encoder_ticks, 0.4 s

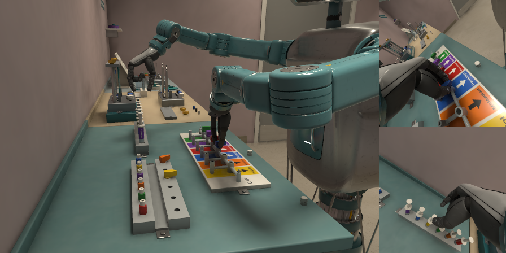R joints 108 45 -86 87 81 -63 45, 632 -195 194, -2 24 -97, 100 10 0, 21, tips 15 22 124, 15 72 125, 6 44 74. L joints 91 32 -89 116 82 -53 0, 400 -5 59, -1 -1 -100, -9 100 -1, 11, tips 15 -33 125, 24 -59 125, 7 -59 125. Torso joints 251. Base. Camera 573 833 335, -10 -96 -26, -99 10 0
3272,2558,1070,3042,2969,1334,2555,21,15,22,124,15,72,125,6,44,74,3082,2411,1038,3372,2982,1446,2043,11,15,-33,125,24,-59,125,7,-59,125,251,0,0,2048

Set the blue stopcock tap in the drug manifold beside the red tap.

3272,2557,1070,3042,2968,1334,2556,21,15,22,125,15,72,125,6,44,75,3102,2436,1064,3375,3030,1424,2014,28,15,-25,125,24,-68,125,7,-68,125,251,0,0,2048
